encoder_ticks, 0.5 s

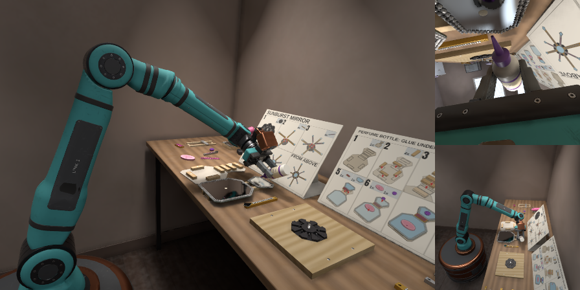R joints 5 15 106 -69 73 116, 757 -255 79, 1 -90 -44, 100 1 -1, 39. Base. Camera 68 -783 408, 60 76 -27, 79 -61 6
2099,2220,3249,1261,2877,3367,39,0,0,2048

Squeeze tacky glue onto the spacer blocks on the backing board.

2042,2162,3176,1611,2916,3107,29,0,0,2048
